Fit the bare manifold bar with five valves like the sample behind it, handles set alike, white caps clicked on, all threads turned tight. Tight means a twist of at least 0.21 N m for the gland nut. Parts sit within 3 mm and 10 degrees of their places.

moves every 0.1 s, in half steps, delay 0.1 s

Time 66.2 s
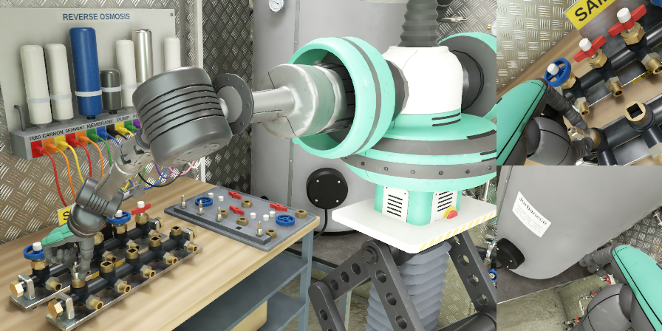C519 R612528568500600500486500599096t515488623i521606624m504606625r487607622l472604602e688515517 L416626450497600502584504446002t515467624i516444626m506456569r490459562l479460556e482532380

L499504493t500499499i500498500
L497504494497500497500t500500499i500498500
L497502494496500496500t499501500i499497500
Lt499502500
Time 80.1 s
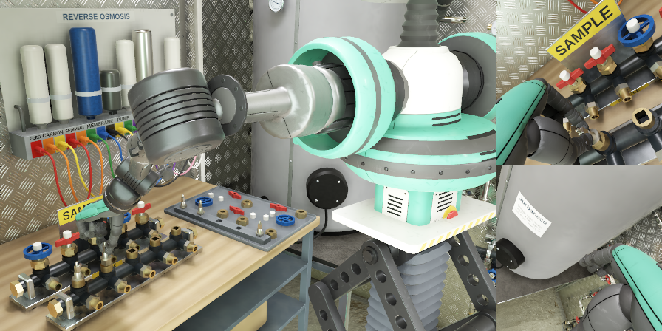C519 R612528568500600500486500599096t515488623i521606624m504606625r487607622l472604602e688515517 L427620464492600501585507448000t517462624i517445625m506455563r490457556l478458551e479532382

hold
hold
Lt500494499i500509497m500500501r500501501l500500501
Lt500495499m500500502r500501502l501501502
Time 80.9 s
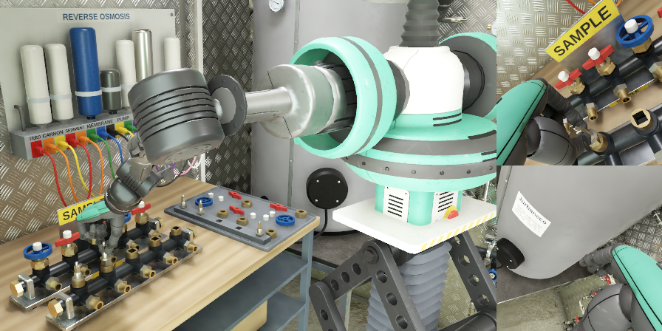C519 R613528568500600500486500599096t515488623i521606624m504606625r487607622l472604602e688515517 L427621465491600501585508448000t515461623i516443626m506456566r490458559l479459553e479532382

L499544487
hold
hold
hold
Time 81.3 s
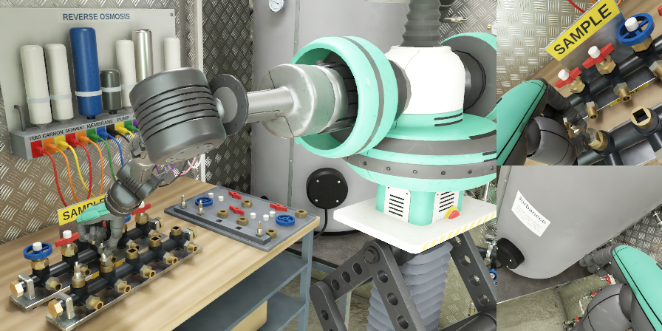C519 R613528568500600500486500599096t515488623i521606624m504606625r487607622l472604602e688515517 L427622464491600502585509448000t514460622i515441626m506456568r490459560l479459554e479532382

L500536489
L502530487
L503528489
L504528487
L504530487
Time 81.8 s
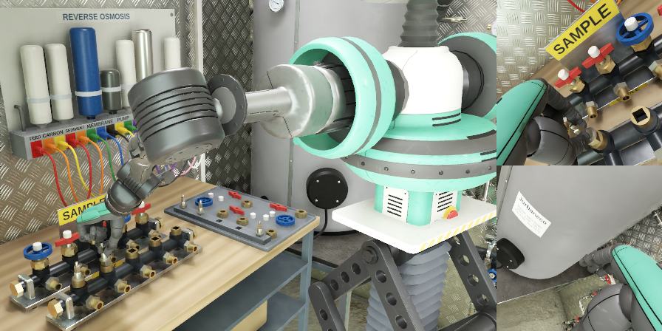C519 R612528568500600500486500599096t515488623i521606624m504606625r487607622l472604602e688515517 L427622464491600502585508448000t514459622i515440626m506456568r490459560l479459554e479532382

L504534487
L503538486
L503540486
L502542487
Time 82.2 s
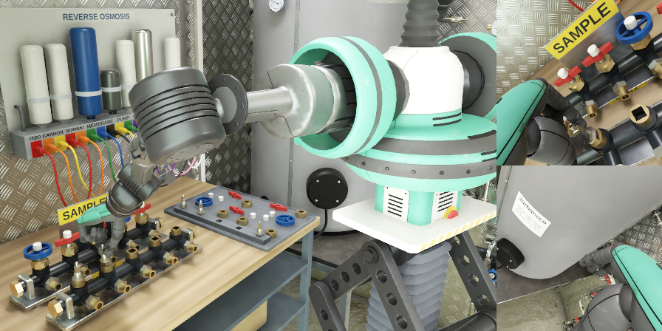C519 R613528568500600500486500599096t515488623i521606624m504606625r487607622l472604602e688515517 L428622464491600502585509448000t514460622i515439627m506456568r490459560l479459554e479532382

L496530490l500501501
L500528489t501492498i503515495
Lt501491498i503516495m500500499r500499499l500500499
Lt501490497i503517494m500500498
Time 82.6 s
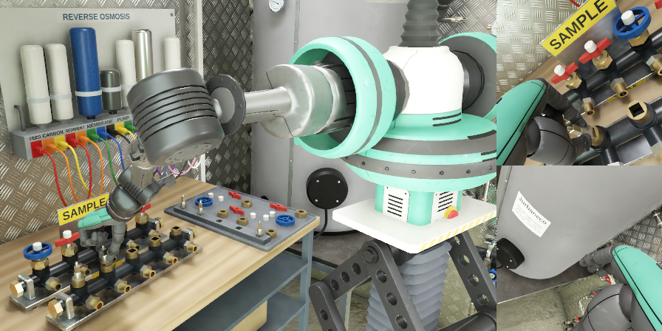C519 R613528568500600500486500599096t515488623i521606624m504606625r487607622l472604602e688515517 L428624463491600502585508448000t515462623i516439627m506456568r490459560l478460555e479533382

Lt501489497i503518494m500500497r500499498
Lt501488496i503520493
L500530492t501487496i503521493m500501500
L500532492t500486495i502522492r500501501
L500536492t500485495i502523492m500500502l501500501
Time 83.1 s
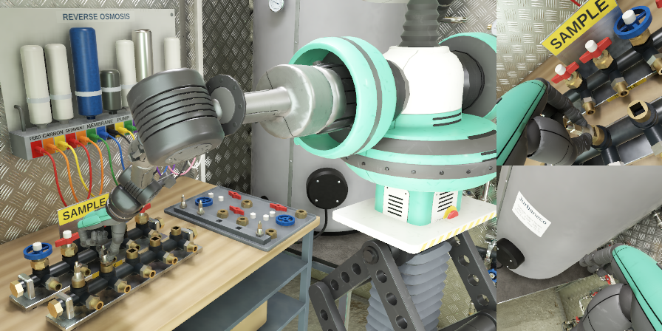C519 R613528568500600500486500599096t515488623i521606624m504606625r487607622l472604602e688515517 L428624463491600502585508448000t516462624i517439627m506456565r490458558l478460553e479533382

L497538491t501484494i503524491
L496542490t502483494i504525491
L494544489t503481493i505526490
L496544490i503527489m500500499
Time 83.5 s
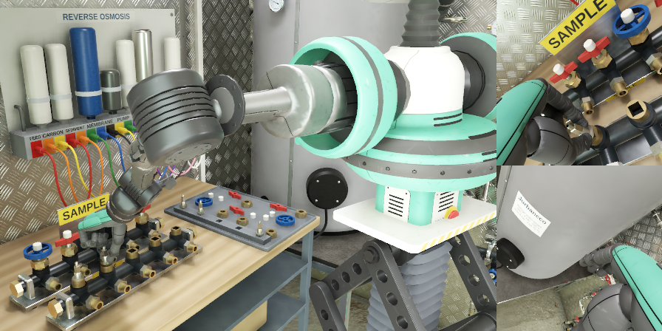C519 R613528568500600500486500599096t515488623i521606624m504606625r487607622l472604602e688515517 L427625463491600502585508448000t517462624i521441627m506456567r490459559l479460554e478533383

L499542490t501479492i500527488r500499499l500500499
L494540486t503478491i505528488
L493542484
Lt504476490i506530486m500500499
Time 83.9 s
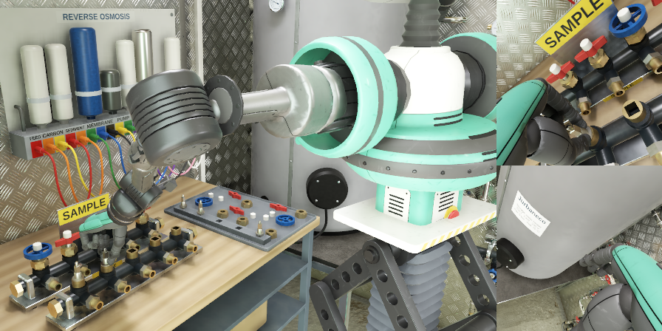C519 R613528568500600500486500599096t515488623i521606624m504606625r487607622l472604602e688515517 L428626464491600502585508448000t514462623i515441627m506456566r490458559l478460553e478533384

hold
Lt504474489i506532485m500500499r500500499l500499499
Lt504473488i506533484m500500499
L494540486t503479491i504526489
L496528490t501493498i501509498
L499514496t499501500i499500500m500500501r500500501l500501501
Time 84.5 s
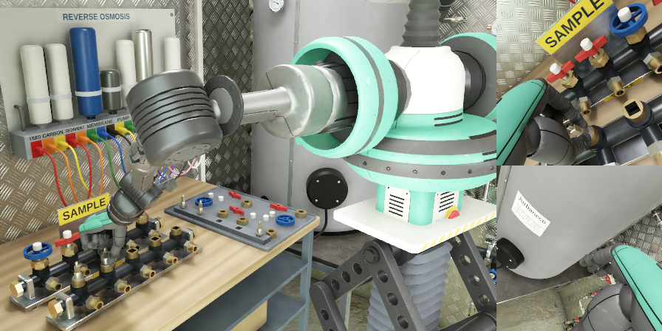C519 R613528568500600500486500599096t515488623i521606624m504606625r487607622l472604602e688515517 L428626464491600502585508448000t515461623i517441627m506456565r490458558l478459552e478534384

L500508500t499502500i499499500
L500500500t499502500i499498499
L501480499t499502500i499497500
L501460501500500497500t499505500i498493499m500500501r500500501l501500501
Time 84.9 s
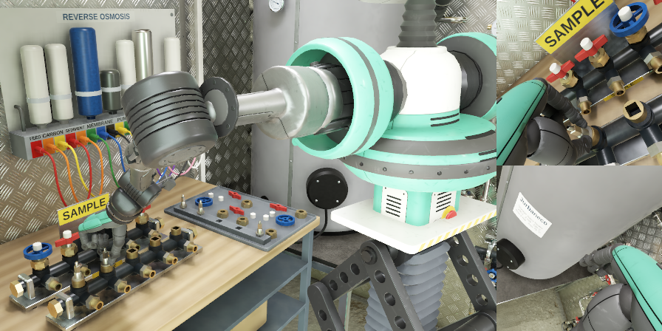C519 R612528568500600500486500599096t515488623i521606624m504606625r487607622l472604602e688515517 L428626464493600501585507448002t515464624i516439627m506456566r490458559l478460553e478533383

L504448510500500497500t500510500i499492498m500502503r500500502l501501503
L511450523t501507501i500495499m500501505l501501504
L522462554499502499500i500499500m500500505r500500502l500501504
L533476588500504497500m500499505r500500502l500500503
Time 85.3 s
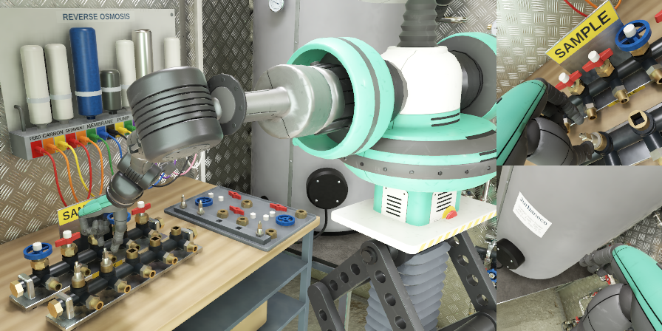C519 R612528568500600500486500599096t515488623i521606624m504606625r487607622l472604602e688515517 L429617466494600500585505448014t514472624i515431625m507457569r490458560l479461556e480531382

L543484612500504497500m500500502
L547486619499504499500i500501500m500500502r500500502l501500502
L550484622499504499500
L550484622499504499500r500500502
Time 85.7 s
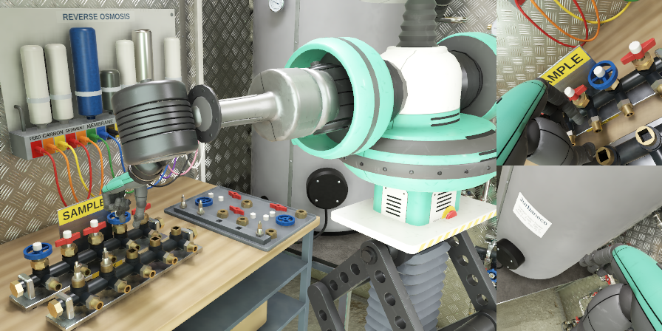C519 R612528568500600500486500599096t515488623i521606624m504606625r487607622l472604602e688515517 L437613486495600500584504446014t515473625i515432626m507457573r490458563l479461559e471537392

L549486623500504497500r500501501e454530607
L549492623501504499500r500501501e461522614
L547504622500504500500e471524619
L550518619500504500500r500501501
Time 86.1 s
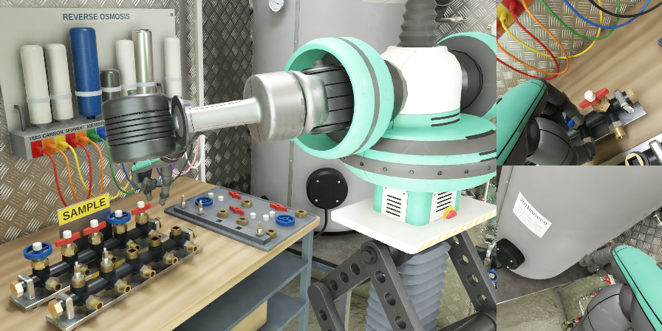C519 R612528568500600500486500599096t515488623i521606624m504606625r487607622l472604602e688515517 L447610511497600500583503444014t515473625i515432626m507457574r490459565l479461560e461543413

L549528618500504497500
L546534618501504499500
L547540616501504499500
L547540613500504500500e527528619
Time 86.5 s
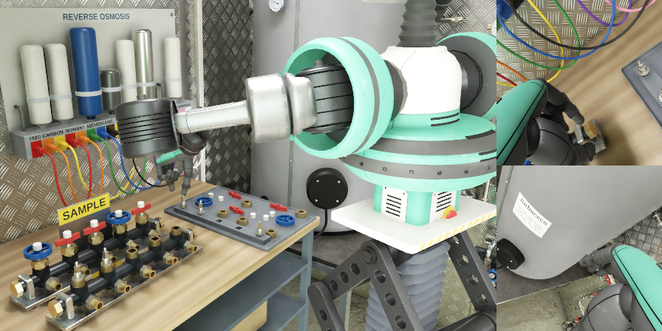C519 R612528568500600500486500599096t515488623i521606624m504606625r487607622l472604602e688515517 L456615536499600500581501442014t515473625i515432626m507457574r490460566l479461560e459550438

L543536604500504500500e533522608
L536534591e536520588
L524536558501502499500
L511536528
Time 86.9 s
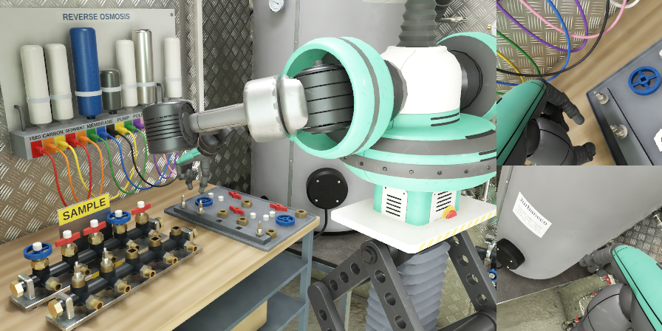C519 R612528568500600500486500599096t515488623i521606624m504606625r487607622l472604602e688515517 L465623557499600499580500440014t515473625i515432626m507457574r490460566l479461560e466555460

L501526507
hold
hold
hold
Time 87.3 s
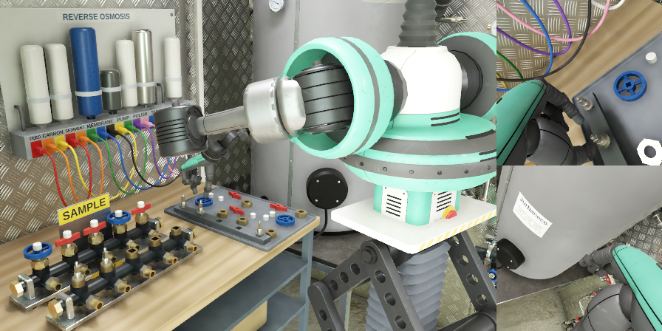C519 R612528568500600500486500599096t515488623i521606624m504606625r487607622l472604602e688515517 L467628561500600499580500440014t515473625i515432626m507457574r490460566l479461560e468558464

L499520499
L499538499
L500546497
L499536499
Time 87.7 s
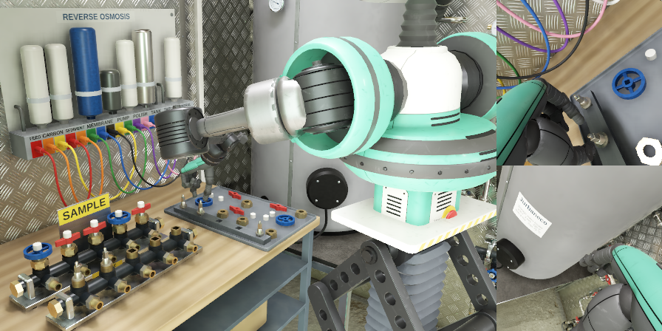C519 R612528568500600500486500599096t515488623i521606624m504606625r487607622l472604602e688515517 L467632561500600499580500439014t515473625i515432626m507457574r490460566l479461560e469560465

L500520500
hold
hold
hold
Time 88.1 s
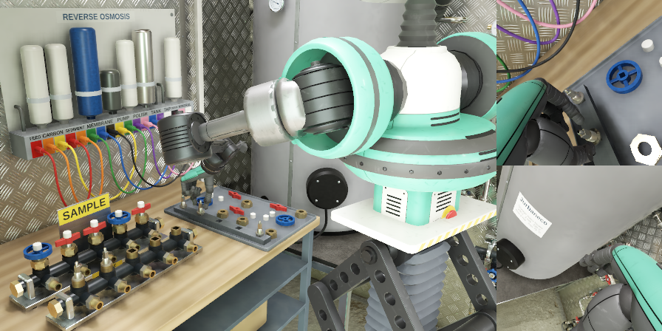C519 R612528568500600500486500599096t515488623i521606624m504606625r487607622l472604602e688515517 L467636561500600500580500440014t515473625i515432626m507457574r490460566l479461560e470562465

L499500499
hold
L499500499
hold
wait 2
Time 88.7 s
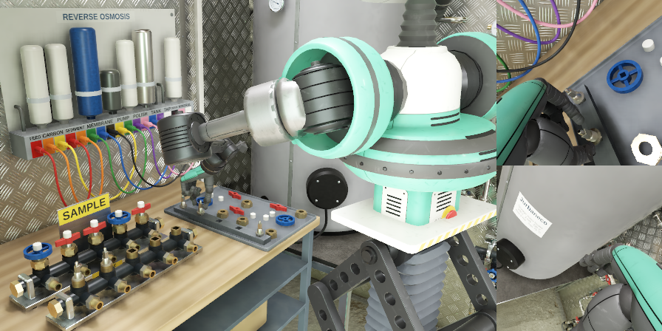C519 R612528568500600500486500599096t515488623i521606624m504606625r487607622l472604602e688515517 L467636560500600500580500439014t515473625i515432626m507457574r490460566l479461560e470562465

Lt500494500i500506500
hold
Lt500494500i500507500
Lt500494500i501507500
Lt500495500i501507500
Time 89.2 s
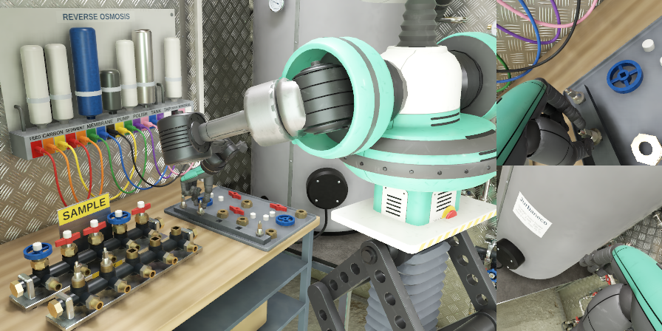C519 R612528568500600500486500599096t515488623i521606624m504606625r487607622l472604602e688515517 L467636560500600500580500440004t515467625i515439626m507457574r490460566l479461560e470562465

Lt500494500i501507500
Li501507499
Lt500494498i501506498l500500499
Lt501489495i502511495m500500497r500500498l500500498
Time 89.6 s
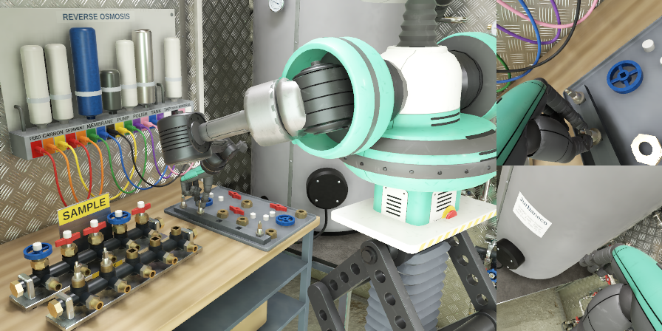C519 R612528568500600500486500599096t515488623i521606624m504606625r487607622l472604602e688515517 L467636560500600500580500440000t515464626i516444627m507457574r490460566l479461560e470562465

Lt502484493i503515493r500500497l500500497
L500488500t502485494m500500497l501500497
L500466500m500500497r500500497
L496448490t502486495m500500497r500500497l501499498e482472484
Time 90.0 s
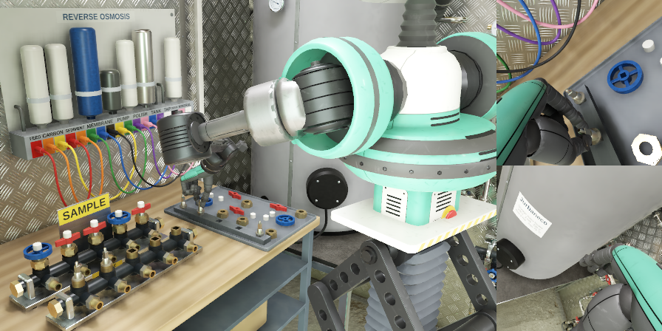C519 R612528568500600500486500599096t515488623i521606624m504606625r487607622l472604602e688515517 L467635560500600500580500439000t515462624i517445626m507456571r490460563l479461557e470562465

L490442470m500500497l500500498e473468467
L478444440m500500497r500500497l500500498e465468439
L467446409e460468408
L458450387500498497500m500500497r500499497l500499498e461464384
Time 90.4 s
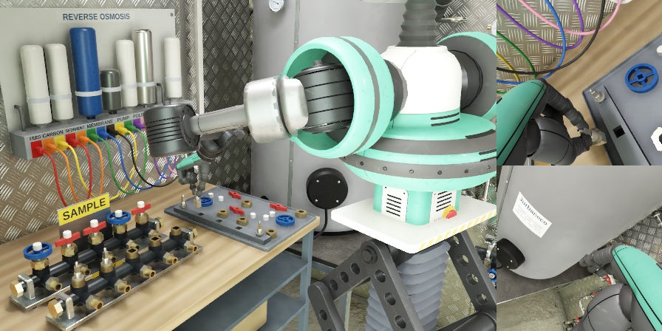C519 R612528568500600500486500599096t515488623i521606624m504606625r487607622l472604602e688515517 L464624553499600500580501440000t515462624i518445625m507456566r491460559l479461554e465556458

L456456375e470464372
L453460372499498499500e483464368
L453466370t503486495m500499498r499499499l500499499e497464366
L453470370500498500500
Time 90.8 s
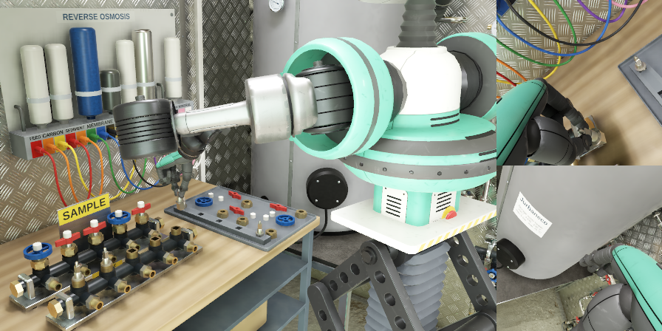C519 R612528568500600500486500599096t515488623i521606624m504606625r487607622l472604602e688515517 L455615528500600500580500440000t515462624i518445625m507456564r491459557l479460552e459549433

L451476368
L451484368499498499500r500499499l500499499
L451488368
L454496374499498499500
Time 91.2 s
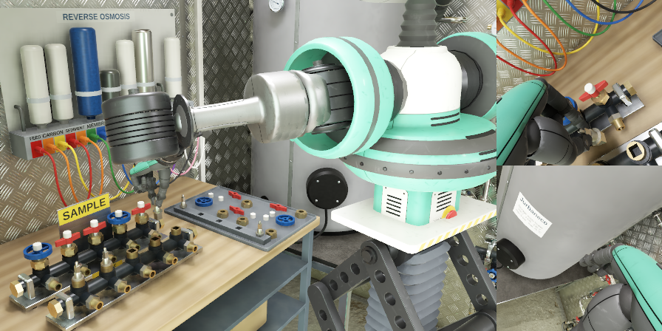C519 R612528568500600500486500599096t515488623i521606624m504606625r487607622l472604602e688515517 L445611501500600500581501441000t515462624i518445625m507455563r490458556l478458551e464541406

L458500384
L468510411
L481524446
L492528477
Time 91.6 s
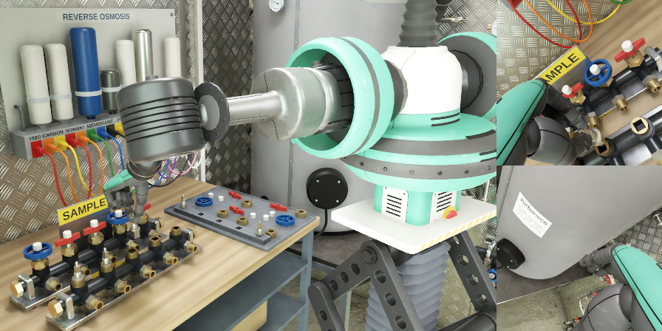C519 R612528568500600500486500599096t515488623i521606624m504606625r487607622l472604602e688515517 L437612480500600500581500442000t515462624i518445625m507455563r490458556l478458551e474534387

L496516493
hold
Lt504486495r500499500
hold
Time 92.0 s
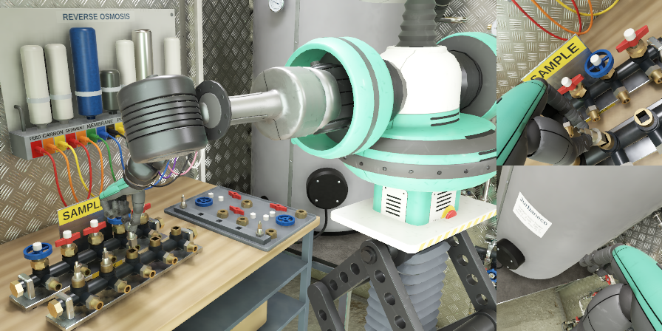C519 R612528568500600500486500599096t515488623i521606624m504606625r487607622l472604602e688515517 L437615478500600500581500442000t515462624i518445625m507455563r490458556l478458551e475534386

hold
hold
L500498503
hold
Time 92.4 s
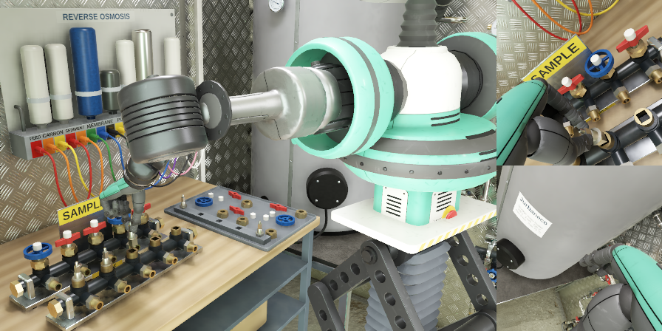C519 R612528568500600500486500599096t515488623i521606624m504606625r487607622l472604602e688515517 L437615478500600500581500442000t517463624i518445625m507455563r490457556l478458551e475534386

L501498501
hold
hold
L501504499499492507500
L501508496497484514500
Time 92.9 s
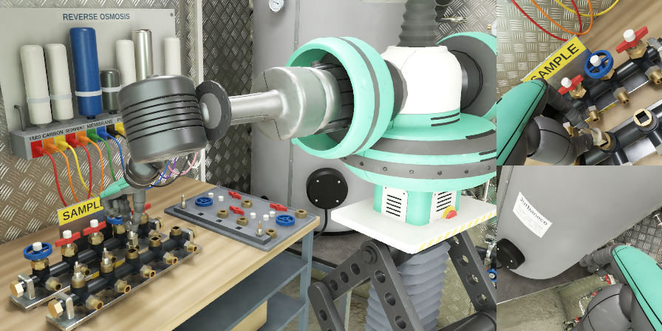C519 R612528568500600500486500599096t515488623i521606624m504606625r487607622l472604602e688515517 L437614478500600500582500442000t517463624i518445625m507455563r490457556l478458551e475534386

L503512497
L500510500
L499510499
L497508500
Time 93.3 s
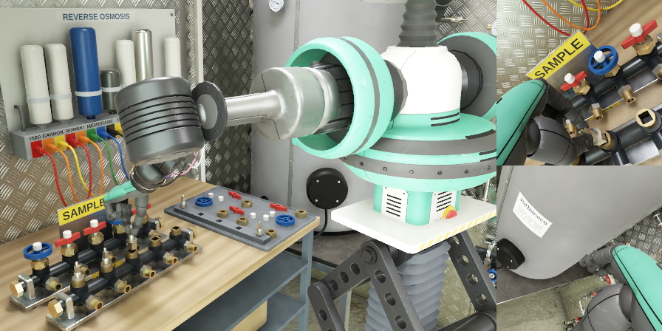C519 R612528568500600500486500599096t515488623i521606624m504606625r487607622l472604602e688515517 L437617478494600498585504448000t517463624i518445625m507455563r490457556l478458551e474535388

L499508499
L499506499
L499506499
L500506500
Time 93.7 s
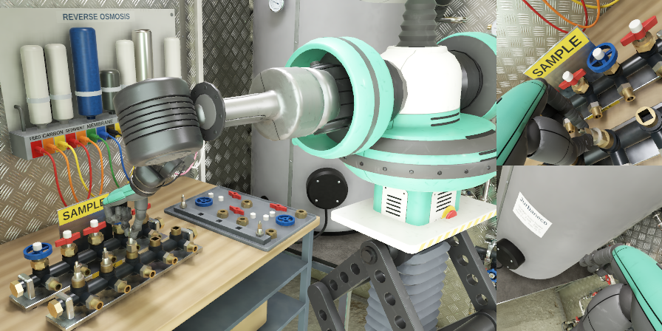C519 R612528568500600500486500599096t515488623i521606624m504606625r487607622l472604602e688515517 L436618478494600498585504448000t517463624i518445625m507455563r490457556l478458551e474535388

hold
hold
L500510500500500500500
L499514499
L500518497
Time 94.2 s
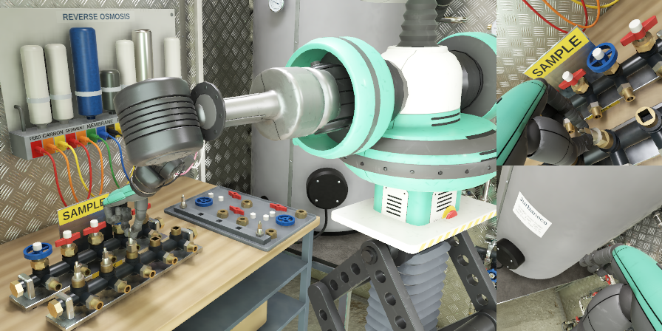C519 R612528568500600500486500599096t515488623i521606624m504606625r487607622l472604602e688515517 L436619478494600499585505448000t517462624i518445625m507455563r490457556l478458551e473535389

L501522496
L501522496
L500522494
L500526494
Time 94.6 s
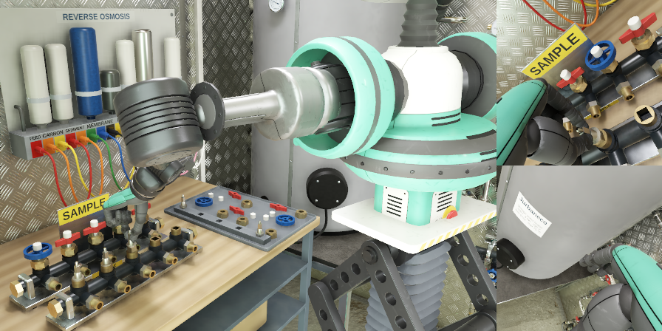C519 R612528568500600500486500599096t515488623i521606624m504606625r487607622l472604602e688515517 L436620478493600499585505448000t517462624i518445625m507455563r490457556l478458551e473535389

L500530494t500486495
hold
hold
L501520496
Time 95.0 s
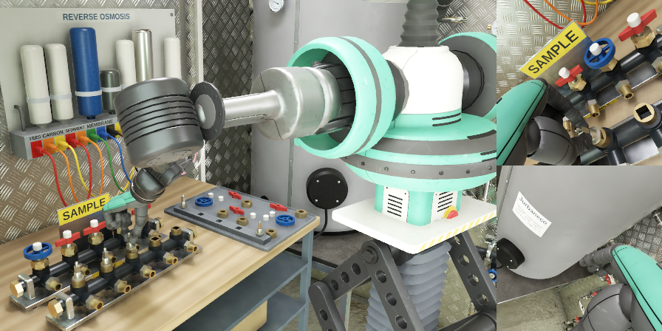C519 R612528568500600500486500599096t515488623i521606624m504606625r487607622l472604602e689515517 L436622477493600499585506448000t516461624i517444625m507455563r490457556l478458551e473536389

hold
L501520496t501485495i502517493
L503522497t501483494i502519492
L503526497
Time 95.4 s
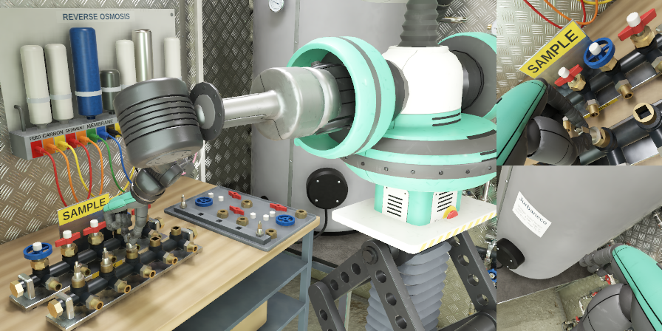C519 R612528568500600500486500599096t515488623i521606624m504606625r487607622l472604602e688515517 L436622477493600499585506448000t516461624i518444626m507455563r490457556l478458551e473536389

L503530497
L503532497
L501534496
L501534496
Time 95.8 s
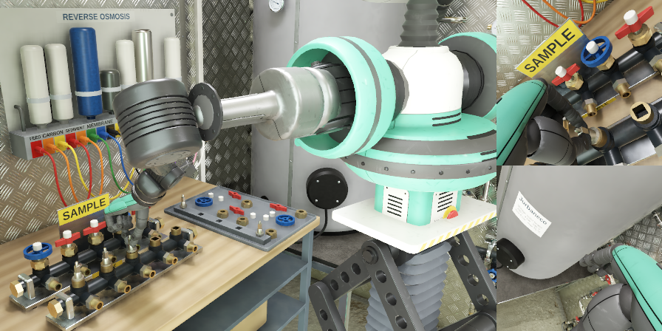C519 R612528568500600500486500599096t515488623i521606624m504606625r487607622l472604602e688515517 L437624478493600499585506448000t515461624i516444625m507455563r490457556l478458551e472536390

L501534493
hold
Lt502486495i503516494
Lt502491497i502511496m500500501r500500501l501501501
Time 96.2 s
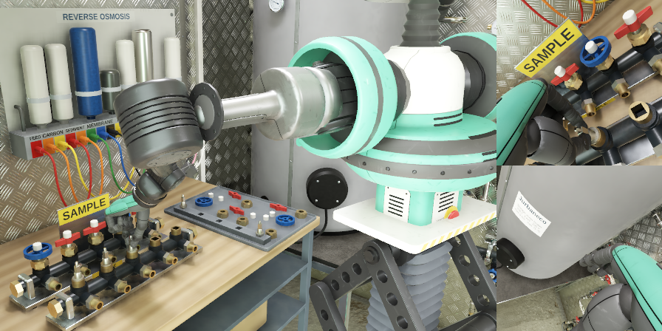C519 R613528568500600500486500599096t515488623i521606624m504606625r487607622l472604602e689515517 L437624478492600500585507448000t514461624i516444625m507455563r490457556l478458551e472537390

L500532494t501495499i501506498m500500502
L500522497t500498500i500502500m500500501l500500501
L501510499t499500500i499500500m500500499r500500499l500499499
L500502500t501501500i500501500
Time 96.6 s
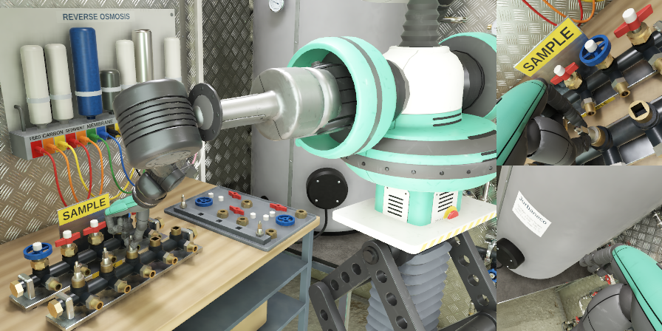C519 R613528568500600500486500599096t515488623i521606624m504606625r487607622l472604602e688515517 L437624478493600500585506448000t514462624i516442626m507455564r490457557l478459552e472537390

L501492504t501501500i500502499l500500499
L503472509t501501500i500500499
L507454521t501504500i500495499m500500502r500500501l500501501
L510444552501502499500t501508500i499491500m500503504r500503503
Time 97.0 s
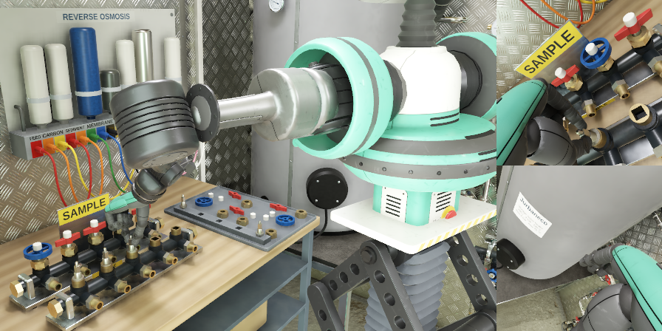C519 R612528568500600500486500599096t515488623i521606624m504606625r487607622l472604602e688515517 L437621479494600499585504448002t514465624i516441625m507455563r490457556l478458551e472536390

L513448588500502497500t501507500m500501507r500502506l501502505
L516458616500504497500m500500504r500501504l501501504
L520470632499504499500t500502500m500500503r500500503l501502504e448528604
L523484637500504497500m499500502r500500502l501502503
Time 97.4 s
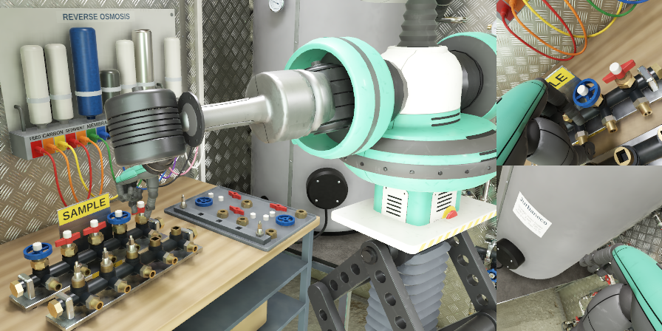C519 R612528568500600500486500599096t515488623i521606624m504606625r487607622l472604602e689515517 L440612494495600499584504447013t515472624i515433626m507457569r490459561l479460555e467539399

L522492639500504500500
L524504636501504499500m500500502r500500502l500500502
L523510637501506499500m500500502r500500502
L523524635m500500502
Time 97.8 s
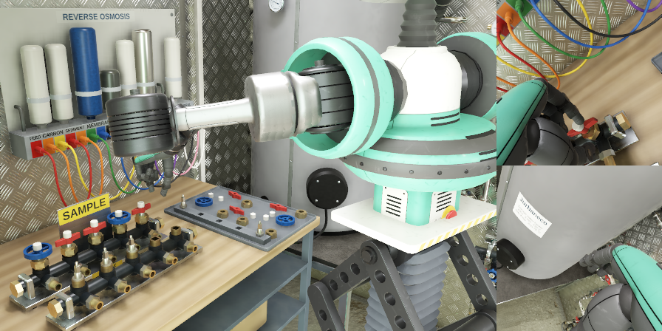C519 R612528568500600500486500599096t515488623i521606624m504606625r487607622l472604602e688515517 L445610525497600499583502444013t515473624i515432626m506457571r490459564l479462558e459545424

L522536633501504499500m500500502r500500502l500499501
L522544630501504499500e527526630
L522542630501504499500m500499502
L519538622503504500500
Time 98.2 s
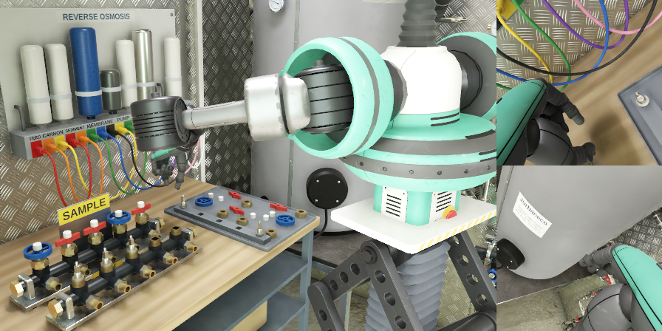C519 R612528568500600500486500599096t515488623i521606624m504606625r487607622l472604602e688515517 L449618552499600499581500441013t515473624i515432626m507458573r490459566l479461559e461551451

L516538605503504500500
L509540569
L504540535503502500500
L499528510
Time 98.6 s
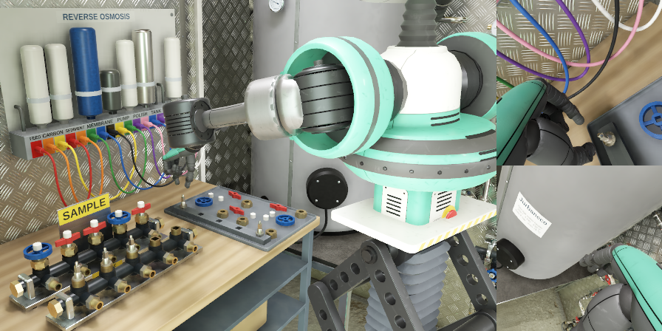C519 R612528568500600500486500599096t515488623i521606624m504606625r487607622l472604602e688515517 L453625571500600499580500440014t515473624i515432626m506457574r490459566l479461559e472555472

hold
hold
L499502499
hold
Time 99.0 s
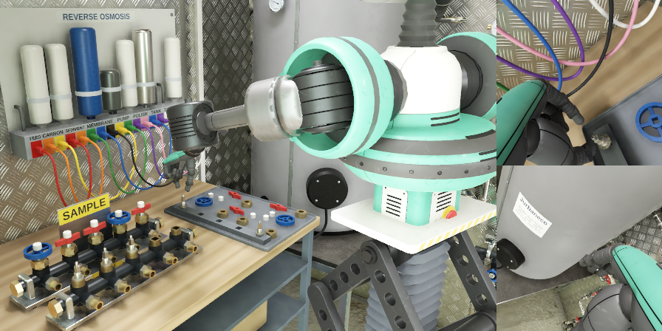C519 R612528568500600500486500599096t515488623i521606624m504606625r487607622l472604602e688515517 L453628572500600500579500439014t515473624i515432626m506457574r490459566l479461559e473557473

L500504500
L500514500
L500526497500498500500
L500532497
